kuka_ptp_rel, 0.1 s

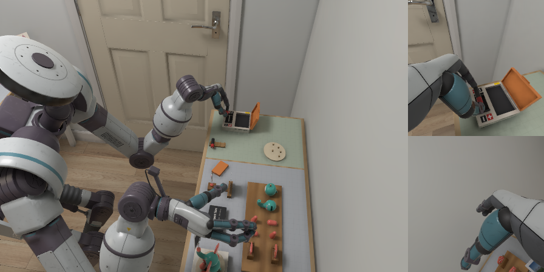R joints 64 33 2 142 8 -87 107, 706 -321 1108, 90 40 -20, 42 -90 8, 119, tips 21 -14 152, 30 130 154, 6 130 155. L joints 63 4 2 127 -28 -112 66, 730 334 862, 51 -10 -85, -19 -98 1, 27, tips 21 -25 153, 22 -89 155, 8 -56 78. Torso joints 268. Base. Camera 620 -791 1874, 1 69 -73, 100 -1 0

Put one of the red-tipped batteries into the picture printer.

L: PTP_REL {A1 -0.11, A2 -0.19, A3 -0.18, A4 -0.49, A5 -0.14, A6 0.50, A7 0.34}
L: GRIP(11.8)
